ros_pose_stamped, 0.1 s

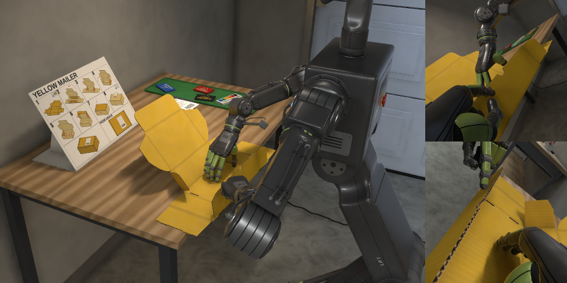R 379 -45 815, 1 3 -100, 11 99 3, 96, tips 16 -11 123, 21 106 124, 4 106 125, -13 107 121, -28 103 103. L 263 112 834, 29 -34 -90, -61 66 -44, 0, tips 33 -78 94, 28 -118 118, 5 -40 64, -10 -37 59, -22 -37 55. Base. Camera -175 1158 1655, 39 -78 -48, -89 -45 1
right_pose: {position: {x: 0.3789, y: -0.0447, z: 0.8153}, orientation: {x: 0.057, y: 0.998, z: 0.014, w: 0.005}}
right_gripper: {position: 0.0960}
right_thumb: {thumb_x: 0.0161, thumb_y: -0.0107, thumb_z: 0.1226}
right_index: {index_x: 0.0213, index_y: 0.1055, index_z: 0.1243}
right_middle: {middle_x: 0.0044, middle_y: 0.1056, middle_z: 0.1253}
right_ring: {ring_x: -0.0125, ring_y: 0.1071, ring_z: 0.1213}
right_little: {little_x: -0.0278, little_y: 0.1032, little_z: 0.1029}
left_pose: {position: {x: 0.2629, y: 0.1121, z: 0.8335}, orientation: {x: -0.351, y: 0.908, z: -0.216, w: 0.074}}
left_gripper: {position: 0.0000}
left_thumb: {thumb_x: 0.0326, thumb_y: -0.0783, thumb_z: 0.0945}
left_index: {index_x: 0.0284, index_y: -0.1177, index_z: 0.1184}
left_middle: {middle_x: 0.0053, middle_y: -0.0399, middle_z: 0.0642}
left_ring: {ring_x: -0.0096, ring_y: -0.0374, ring_z: 0.0589}
left_little: {little_x: -0.0217, little_y: -0.0371, little_z: 0.0547}
base: {forward: 0.0000, left: 0.0000, turn_left: 0.000}

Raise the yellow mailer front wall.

right_pose: {position: {x: 0.3737, y: -0.0500, z: 0.7998}, orientation: {x: 0.056, y: 0.998, z: -0.011, w: -0.004}}
right_gripper: {position: 0.0862}
right_thumb: {thumb_x: 0.0153, thumb_y: -0.0076, thumb_z: 0.1228}
right_index: {index_x: 0.0214, index_y: 0.1062, index_z: 0.1240}
right_middle: {middle_x: 0.0051, middle_y: 0.0956, middle_z: 0.1279}
right_ring: {ring_x: -0.0125, ring_y: 0.1066, ring_z: 0.1212}
right_little: {little_x: -0.0282, little_y: 0.1043, little_z: 0.1022}
left_pose: {position: {x: 0.2341, y: 0.1226, z: 0.8164}, orientation: {x: -0.326, y: 0.913, z: -0.230, w: 0.082}}
left_thumb: {thumb_x: 0.0325, thumb_y: -0.0783, thumb_z: 0.0945}
left_index: {index_x: 0.0274, index_y: -0.1132, index_z: 0.1204}
left_middle: {middle_x: 0.0053, middle_y: -0.0399, middle_z: 0.0641}
left_ring: {ring_x: -0.0097, ring_y: -0.0373, ring_z: 0.0589}
left_little: {little_x: -0.0214, little_y: -0.0378, little_z: 0.0544}
base: {forward: -0.0001, left: -0.0002, turn_left: 0.000}
